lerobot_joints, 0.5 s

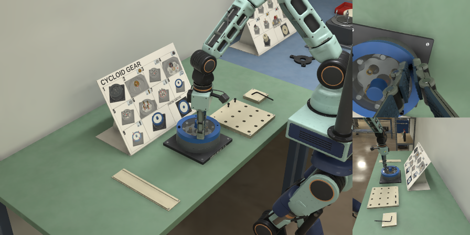R joints -12 36 43 111 -34 45 -133, 344 327 84, 0 0 -100, -46 89 0, 9. Torso joints 376. Base. Camera -505 1442 1064, 55 -63 -55, -76 -65 0
{"j1.pos": -12.3, "j2.pos": 36.4, "j3.pos": 42.6, "j4.pos": 111.5, "j5.pos": -34.1, "j6.pos": 45.3, "j7.pos": -133.3, "grip.pos": 6, "t1.pos": 375.7, "forward.pos": 0.0, "left.pos": 0.0, "turn_left.pos": 0.0}

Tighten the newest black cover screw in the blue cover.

{"j1.pos": -25.8, "j2.pos": 31.4, "j3.pos": 25.2, "j4.pos": 111.1, "j5.pos": -19.4, "j6.pos": 42.0, "j7.pos": -76.6, "grip.pos": 0, "t1.pos": 374.7, "forward.pos": 0.1, "left.pos": 0.0, "turn_left.pos": 0.0}
